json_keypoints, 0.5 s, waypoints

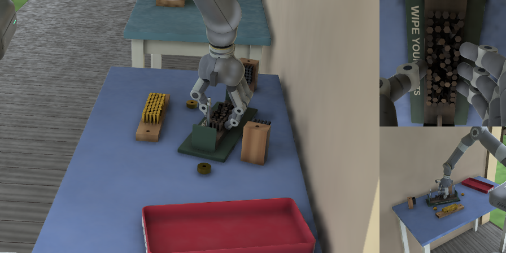R 667 72 58, 8 15 -98, 89 -45 0, 41, tips 0 -33 175, 30 31 178, 0 31 178, -30 31 178. Camera 414 -1291 729, 11 88 -46, 99 -11 4
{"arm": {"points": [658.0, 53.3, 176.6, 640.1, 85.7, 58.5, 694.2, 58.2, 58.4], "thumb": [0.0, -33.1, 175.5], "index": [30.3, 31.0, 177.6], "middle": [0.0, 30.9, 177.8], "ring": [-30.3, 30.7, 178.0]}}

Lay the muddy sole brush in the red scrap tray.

{"arm": {"points": [658.2, 53.3, 204.9, 647.4, 82.2, 86.7, 687.5, 61.7, 86.6], "thumb": [0.0, -9.8, 168.2], "index": [30.3, 18.0, 174.5], "middle": [0.0, 17.8, 174.7], "ring": [-30.3, 16.7, 174.9]}}
